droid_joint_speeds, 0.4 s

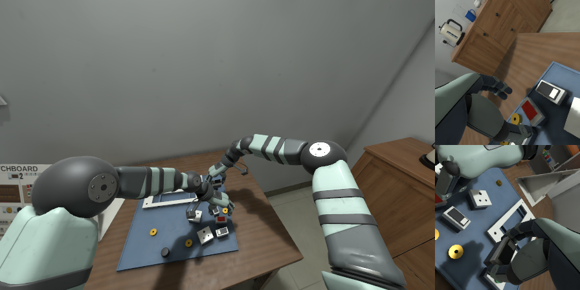R joints 113 29 48 75 25 -46 -108, 561 -132 881, 0 0 -100, 4 100 0, 38, tips 12 14 104, 19 65 105, 5 65 105, -8 36 47. L joints 126 -13 25 89 -27 -25 -64, 432 -114 864, 0 -1 -100, 21 98 -1, 56, tips 13 -5 104, 20 -73 105, 5 -74 106, -8 -34 55. Torso joints 664. Base. Camera 140 -24 1413, 78 -21 -59, -26 -97 0

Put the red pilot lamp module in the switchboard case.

[0.00, 0.00, 0.00, 0.00, 0.00, 0.01, 0.00, 0.71, 0.000, 0.000, 0.000, 0.000, 0.000, 0.000, 0.000, 0.000, 0.000, 0.000, 0.000, 0.000, -0.29, -0.02, 0.02, -0.06, 0.19, 0.13, -0.22, 0.31, 0.000, 0.000, 0.000, 0.000, 0.000, 0.000, 0.000, 0.000, 0.000, 0.000, 0.000, 0.000, 0.003, 0.000, 0.000, 0.000]
